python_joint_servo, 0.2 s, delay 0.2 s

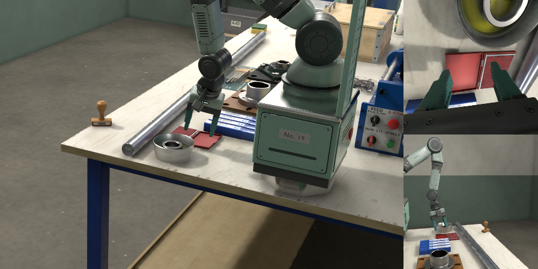R joints -13 48 -11 144 10 -23 73, 313 -60 820, 21 -19 -96, 95 26 16, 64. Camera -327 1616 1543, 33 -86 -38, -92 -38 7
arm.servo_j([-0.234, 0.845, -0.194, 2.514, 0.183, -0.409, 1.270])
arm.gripper.move(0.064)

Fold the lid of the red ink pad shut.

arm.servo_j([0.193, 0.862, -0.031, 2.528, -0.037, -0.390, 1.349])
